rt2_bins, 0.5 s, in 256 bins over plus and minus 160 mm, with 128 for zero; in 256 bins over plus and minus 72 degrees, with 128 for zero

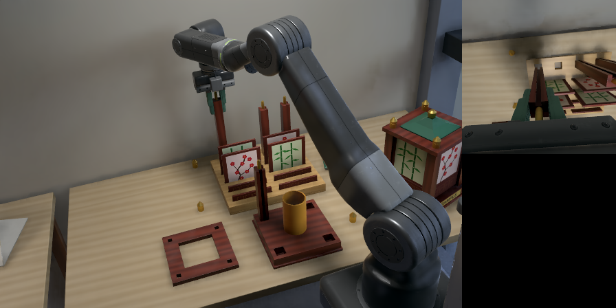R 726 175 227, 0 0 -100, -6 -100 0, 24. Camera -479 452 899, 80 -20 -56, -31 -95 -10

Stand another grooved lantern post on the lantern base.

0 74 95 206 126 130 128 255
